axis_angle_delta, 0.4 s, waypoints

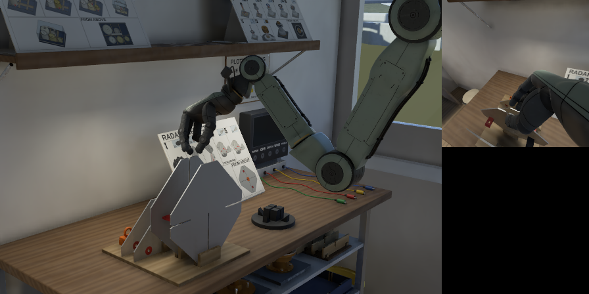R 596 150 305, -10 54 -84, 99 1 -12, 21, tips 20 27 148, 27 67 150, 5 67 150, -11 30 92. Base. Camera -307 1288 651, 56 -79 -23, -81 -58 2

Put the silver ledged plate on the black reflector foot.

position: 0.0 0.8 -2.0; rotation: -0.89 0.43 -0.11 0.1; gripper: 2.1; thumb: 0.0 0.0 0.0; index: 0.0 0.0 0.0; middle: 0.1 0.1 0.1; ring: 0.0 0.3 -0.7
